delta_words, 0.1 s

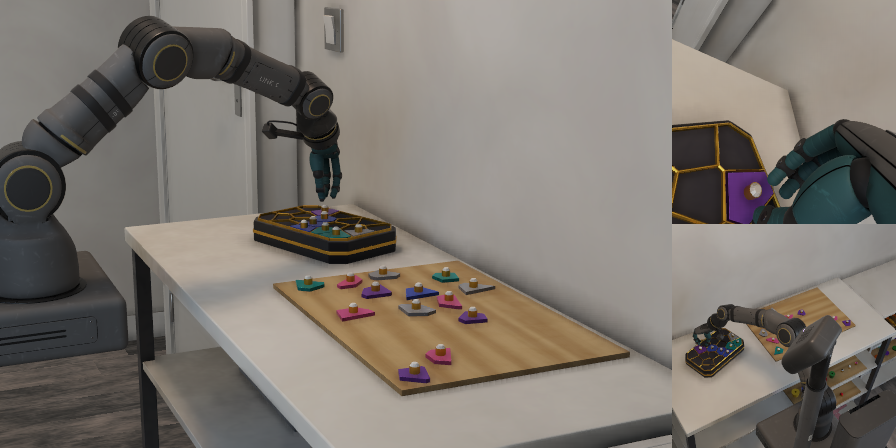R -22 431 1948, 0 100 0, 33 0 94, 18, tips 13 24 104, 18 55 105, 3 55 106. Base. Camera 513, 0 24 97, 100 1 0

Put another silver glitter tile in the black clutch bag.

R right 16 up 5 near 54 cw 1 close 1t500500500i499500501m500499499 B500500500
